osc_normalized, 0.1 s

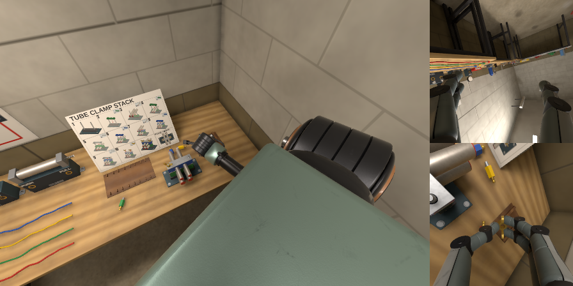R 490 -381 112, 47 -35 -81, 47 -67 57, 5, tips 0 -12 144, 12 10 146, -12 10 146. L 302 503 133, 63 72 -29, -65 69 30, 126, tips 0 75 145, 12 -74 147, -12 -74 147. Base. Head -47 54. Camera 101 -52 824, 40 -43 -81, -73 -68 0

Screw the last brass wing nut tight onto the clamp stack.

[0.010, 0.044, 0.021, -0.040, 0.109, 0.151, 1.00, 0.000, 0.000, 0.000, 0.000, 0.000, 0.000, 0.000, 0.000, 0.000, 0.000, 0.000, 0.000, 0.000, 0.000, 0.000, -1.00, 0.000, 0.000, 0.000, 0.000, 0.000, 0.000, 0.000, 0.000, 0.000, 0.000, 0.000, 0.000, 0.000, 0.000]
